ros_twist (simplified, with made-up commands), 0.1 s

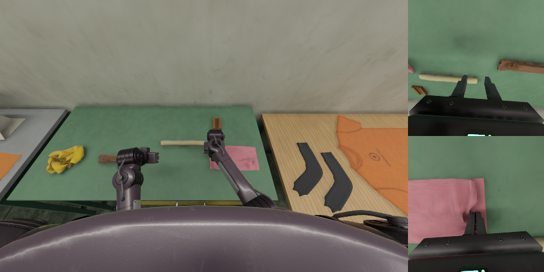R 485 -57 894, 0 -2 -100, -1 100 -2, 2. L 416 261 1011, 42 0 -91, 1 100 0, 40. Base. Head 0 56. Camera 124 2 1643, 56 0 -83, 0 -100 0

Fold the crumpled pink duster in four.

right_twist: {linear: {x: 0.000, y: 0.000, z: 0.000}, angular: {x: 0.00, y: 0.00, z: 0.00}}
right_gripper: {position: 0.000}
left_twist: {linear: {x: 0.000, y: 0.000, z: 0.000}, angular: {x: 0.00, y: 0.00, z: 0.00}}
left_gripper: {position: 0.040}
cmd_vel: {linear: {x: 0.000, y: 0.000}, angular: {z: 0.00}}
head: {pan: 0.00, tilt: 0.00}
